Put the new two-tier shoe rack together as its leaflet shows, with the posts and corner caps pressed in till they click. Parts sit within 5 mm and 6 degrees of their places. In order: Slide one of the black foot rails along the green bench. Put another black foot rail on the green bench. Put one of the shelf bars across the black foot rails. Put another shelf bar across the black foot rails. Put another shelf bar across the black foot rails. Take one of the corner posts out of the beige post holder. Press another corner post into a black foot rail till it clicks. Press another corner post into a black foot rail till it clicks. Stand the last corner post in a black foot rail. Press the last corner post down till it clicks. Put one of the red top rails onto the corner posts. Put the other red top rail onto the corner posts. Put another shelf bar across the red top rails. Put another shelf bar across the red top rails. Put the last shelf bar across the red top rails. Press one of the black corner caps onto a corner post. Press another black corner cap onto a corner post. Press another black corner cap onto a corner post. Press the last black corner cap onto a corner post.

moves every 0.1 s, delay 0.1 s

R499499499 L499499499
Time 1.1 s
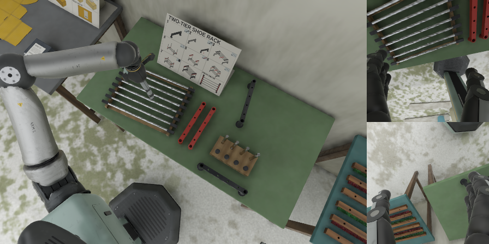C573 R575732189501600500436500577126t500425645i523574647m500574647r477574647e528634133 L453727361500600500563500423126t500576645i523426647m500426647r477426647e388635325

Rt500503500i500496500m500496500r500496500 L496503491
Rt500507500i500493500m500493500r500493500 L492510479
Rt500510500i500491500m500491500r500491500 L488516467
Rt500510500i500490500m500490500r500490500 L486519459
Rt500509499i500490499m500490499r500490499 L487517461
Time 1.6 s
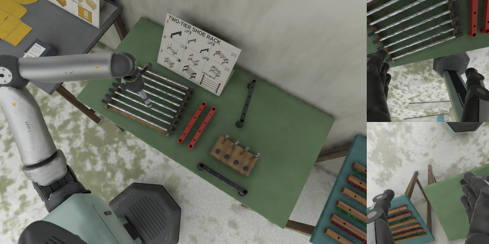C573 R575732189501600500436500577111t500435646i523563647m500563647r477563647e528634133 L449733348500600500564500423126t500576645i523426647m500426647r477426647e379638325

Rt500507499i500490499m500490499r500490499 L490513471
Rt500506500i500490500m500490500r500490500 L494508482
Rt500506500i500490500m500490500r500490500 L497503493
Rt500507500i500489500m500489500r500489500
Rt500509500i500488500m500488500r500488500
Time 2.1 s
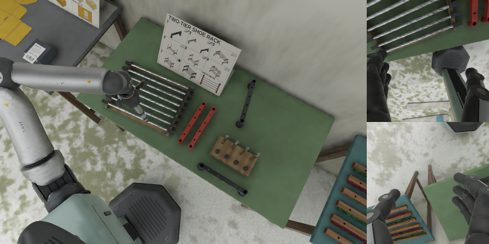C573 R575732189501600500436500577088t500443645i523549647m500549647r477549647e529634133 L446737340500600500564500423126t500576645i523426647m500426647r477426647e376640326

Rt500509500i500488500m500488500r500488500
Rt500510500i500488500m500488500r500488500
Rt500510500i500488500m500488500r500488500
R498499499t500510499i500495500m500495500r500495500 L498499499
Rt500509500i500495500m500495500r500495500
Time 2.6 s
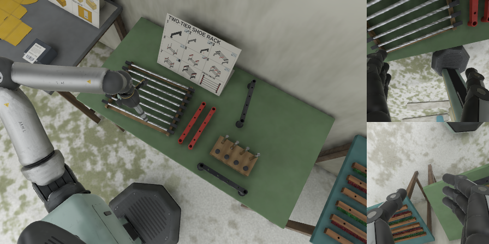C573 R575732189501600500436500577058t500456645i523531647m500531647r477531647e528634133 L446737340500600500564500423126t500576645i523426647m500426647r477426647e376640326

Rt500510500
Rt500511500i500497500m500497500r500497500 L499499499
R499499499t500504500i500497500m500497500r500497500
Ri500499500m500499500r500499500
Rt500502500
R499499498t500506499i500498500m500498500r500498500
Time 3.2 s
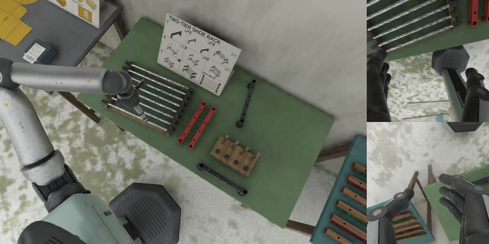C573 R574732188501600500436500577042t500467645i523527647m500527647r477527647e528634132 L446737339500600500564500423126t500576645i523426647m500426647r477426647e375640326

R500499497501501500500t500516496i500492498m500492498r500492498
R500498495502502500500t500501500i500501500m500501500r500501500
R500498493502502500500t500499501
R500498492502502500500i500504501m500504501r500504501
R501498490503503501500
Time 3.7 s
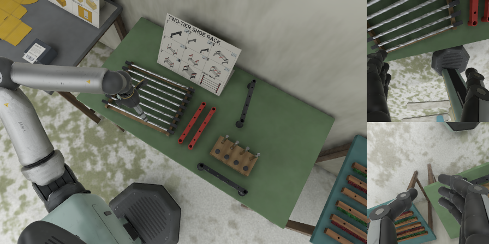C573 R575731186501600503438498579036t500472645i523526646m500526646r477526646e527636128 L446737339500600500564500423126t500576645i523426647m500426647r477426647e375640326

R501498489504504501500
R501498489504504501500e495505487
R500499488504504501500e495505487
R499500488505505501500e495509484
R499501488506505502500
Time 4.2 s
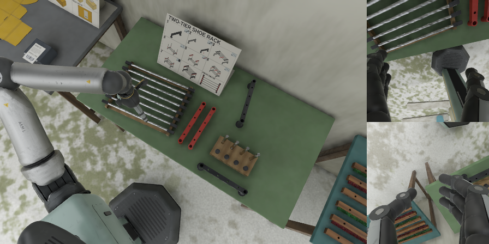C573 R576731181499599510444491582037t500472645i523527647m500527647r477527647e525639122 L446737339500600500564500423126t500576645i523426647m500426647r477426647e375640326

R498502489507504502500
R498503490507504503500
R497505491507504503500
R496506493508504504500
R494508497509503504500e498524481
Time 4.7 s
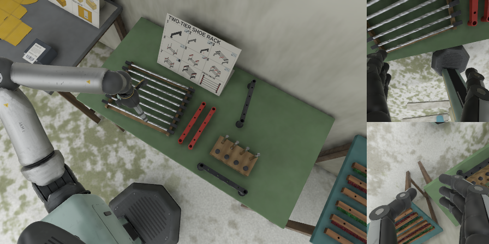C573 R575733176496597524451477584037t500472645i523527647m500527647r477527647e522647111 L446737339500600500564500423126t500576645i523426647m500426647r477426647e375640326

R493509500509503504500e499527482
R493510503509502504500e500528485
R492510506510501505500e501528487
R491511511510499506500e504531488
R490511515510498505500e507533493
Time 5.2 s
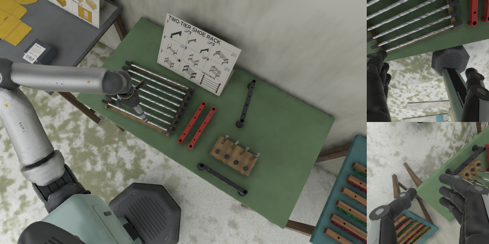C573 R572738178489590541457458580037t500472645i523527647m500527647r477527647e520661101 L446737339500600500564500423126t500576645i523426647m500426647r477426647e375640326

R489510519510497505500e508533495
R488509524510496505500e510532498
R487508528510495505500e513533503
R486506530510494505500e514531508
R486503533509492505500e518528511
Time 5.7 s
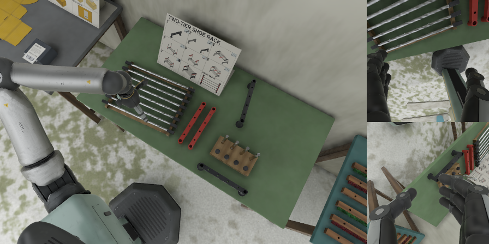C573 R565744192475578557457438566037t500472645i523527647m500527647r477527647e526681100 L446737339500600500564500423126t500576645i523426647m500426647r477426647e375640326

R484501535508491504500e520526516
R484500536507491503500
R483497536506491503500
R482497534505491503500e520514522 Le501499500
R483496533503491502500e521509524
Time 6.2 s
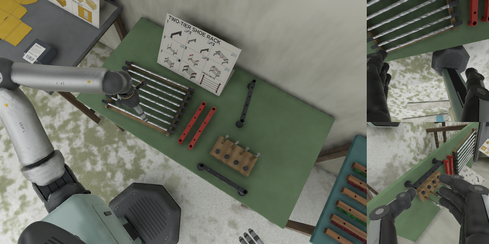C573 R557744211460569561451428549037t500472645i523527647m500527647r477527647e537693109 L446737339500600500564500423126t500576645i523426647m500426647r477426647e375640326

R484496532501491501500e521503527 Le503501501
R484498529498491501500e522499529
R486496525497493500500e518495527
R487496522495494499500e517492528
R489497518494494498500e516487528
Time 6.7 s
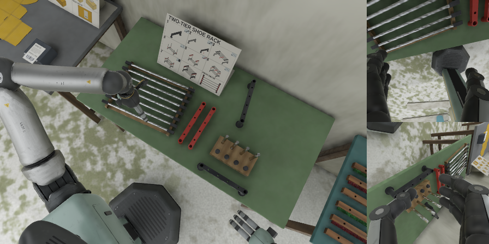C573 R549742227451570552445429544037t500472645i523527647m500527647r477527647e547691124 L446737340500600500564500423126t500576645i523426647m500426647r477426647e375640326

R492497515493495497500e513484528
R494496513492496496500e511480528
R496496510491496495500e510477527
R499495507491497494500e507473524
R502494504491499493500e504473521
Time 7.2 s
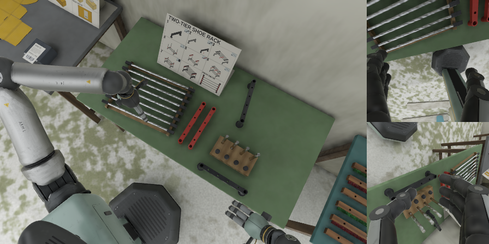C573 R547741233452579537438439549037t500472645i523527647m500527647r477527647e552683135 L446737339500600500564500423126t500576645i523426647m500426647r477426647e375640326

R504492501491499493500e502471520
R507492498491500492500e500471519
R509491497491501491500e498471517
R511490495491501491500e496470516
R512489493492502491500e493470513
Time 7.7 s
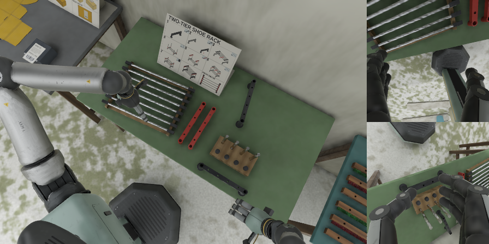C573 R551738233464590523430457558037t500472645i523527647m500527647r477527647e553668144 L446737339500600500564500423126t500576645i523426647m500426647r477426647e375640326

R514488492492503491500e492471512
R514487490492503491500e491473511
R514486490493504491500e490474510
R514486489494504492500e490476508
R514485489494504492500e490477507
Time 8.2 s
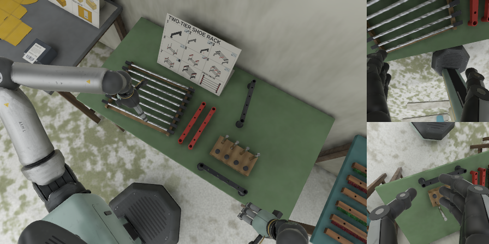C573 R559731228480597512429478567037t500472645i523527647m500527647r477527647e548653149 L446737339500600500564500423126t500576645i523426647m500426647r477426647e375640326

R513486489495504492500e490480506
R512486489495504493500e489481505
R511487488496504494500e490483505
R510487489497504494500e491485504
R508489491497503495500e492488504
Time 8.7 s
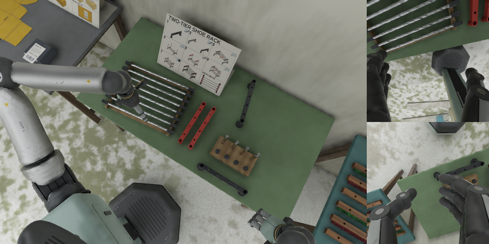C573 R566724222493600504433492573037t500472645i523527647m500527647r477527647e542642151 L446737340500600500564500423126t500576645i523426647m500426647r477426647e375640326

R507490492497503496500e493490505
R505492493498502496500e495492503
R504494495499501497500e496494502
R502495496499501498500
hold
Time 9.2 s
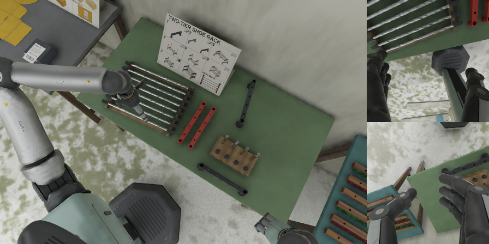C573 R570720218500600500435500576037t500472645i523527647m500527647r477527647e538637151 L446737340500600500564500423126t500576645i523426647m500426647r477426647e375640326

R500499499
hold
hold
R499499499
B504498505
B512493516
